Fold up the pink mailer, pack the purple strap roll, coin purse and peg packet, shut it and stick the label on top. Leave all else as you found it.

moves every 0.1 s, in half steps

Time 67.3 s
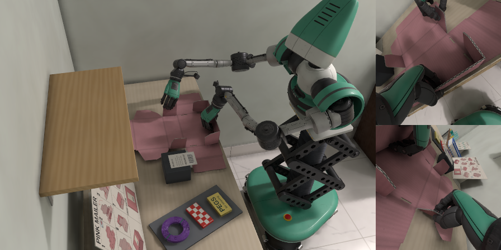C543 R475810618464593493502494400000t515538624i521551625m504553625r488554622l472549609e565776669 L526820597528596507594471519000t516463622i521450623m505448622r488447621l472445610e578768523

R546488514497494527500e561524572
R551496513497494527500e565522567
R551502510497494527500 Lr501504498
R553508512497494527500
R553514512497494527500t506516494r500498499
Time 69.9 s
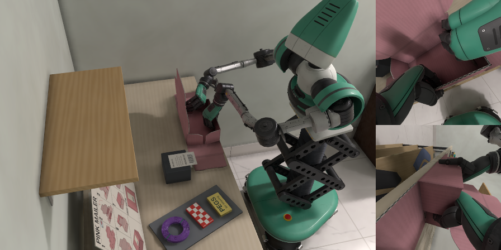C543 R498816621422556471531494405000t516540624i520553626m504552625r488553621l472549609e600786693 L528820600527596511590471533000t515462622i521450623m505446623r488445622l472445610e576766527

R490518483496476512500t504514495i500487495r500499500l503500500 L511508526497476500500t503479492i499508496m500504498r500504498
R494520485499482508500t501515494i500489496l500501500 L508506519497494502500t501493498i499503499m500501500r500501499
L504504512496514505500t500501500i500499500m500499500r500499500l500499500
R498520497 Lt500502500i500499500m500498500r500498500l500498500
L501502504497508502500i501499500m500497500r500497501l500497500
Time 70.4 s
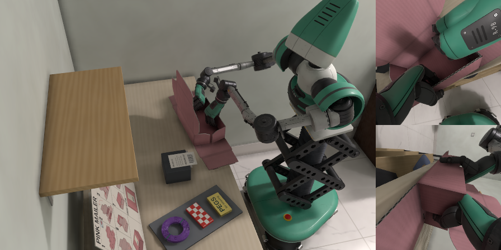C543 R497815618424553462542495409000t516540624i522554626m504552625r488552621l472550609e597788690 L530820604524597510590474536002t515464623i521448623m505446623r488445621l472444610e576765530

L505492507494502512500t500502500i500498500m500497501r500496500l500497500
L510476510490500524500t500506500i500493500m500493501r500492500l500493500
L511448512489500530500t500512501i501484501m500487501r500490500l500486500
L509422506491500526500t500517501i500476500m500486501r500486500l500485500
L504400495499502516500t500519501i499474500m499484501r500484500l500483500e486440483
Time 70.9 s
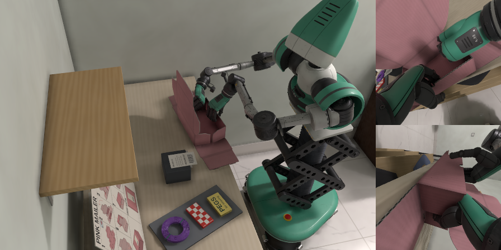C543 R497815618424553463542495409000t516540624i522554626m504552625r488552621l472550609e597788690 L532810606506600503593494536028t515475623i522432624m505433624r488433622l472430610e575761530

L502396479507502503500t500520501i499480501m499483501r500480500l499480499e484414460
L509418444512502496500t500516501i499486501m499482501r500485501l501484499e495422420
L521450412515502494500i500493501m500486500r500487500l501490499e513462388
L527478390515504494500t500505500e531496368
L530494383515504494500l500497499e546510364
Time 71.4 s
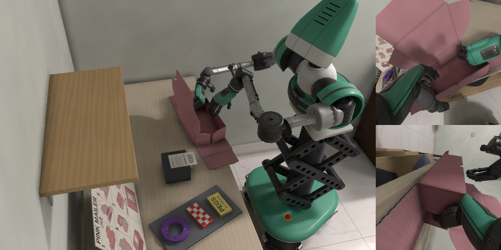C543 R497815618424553462542495409000t516540624i522554626m504552625r488552621l472550609e597788690 L535792593504599511594492534071t515496625i521409625m504411625r488411622l473409609e576748509

L532504382513504494500l500498499e562514366
L533508384514504492500e578524371
L534520385515504494500e593532382
L535530387514502495500e605526389
L536536391514502495500e618512399
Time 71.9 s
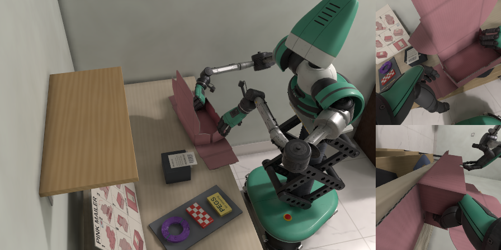C543 R497815618424553462542495409000t516540624i522554626m504552625r488552621l472550609e597788690 L545794565508597524594485529073t515497625i521409625m504409625r488409622l473410609e597753478

L538540395514504495500e627502410
L543546398514504495500e635496424
L549554404514504495500e640488438
L557560418514502495500
L561564434514502495500
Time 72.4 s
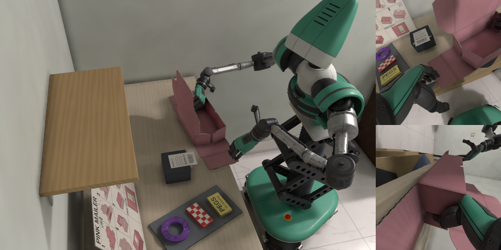C543 R497815618424553462542496409000t516540624i522554626m504552625r488552621l472550609e597788690 L558807538512593536595478523073t515497625i521409625m504409625r488409622l473411609e630752460

L544544462
hold
R496520498496498505500
hold
hold
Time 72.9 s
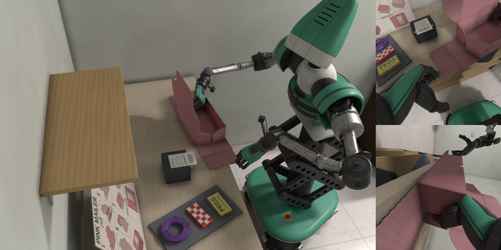C543 R497815618424553462542495409000t516540624i522554626m504552625r488552621l472550609e597788690 L564812534514591539595476522073t515497625i521409625m504409625r488409622l473411609e640750459

hold
hold
L496502501
L494504502
hold
L496502501
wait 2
